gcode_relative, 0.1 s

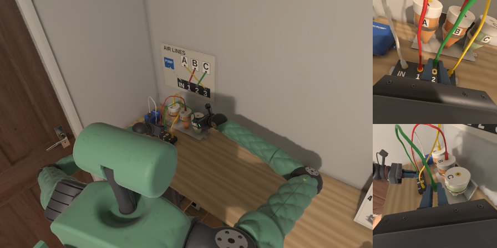R 901 169 191, 40 80 -44, 89 -45 0, 12. L 890 386 88, 83 -26 -50, -29 -96 0, 13. Base. Camera -198 -292 1094, 71 34 -61, 38 -92 -6

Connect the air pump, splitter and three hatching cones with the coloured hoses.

T1 G91 G1 X-0.4 Y-0.1 Z-0.5 A0.0 B0.0 C0.0 S0.0
T2 G91 G1 X0.4 Y0.1 Z-0.4 A0.0 B0.0 C0.0 S0.3
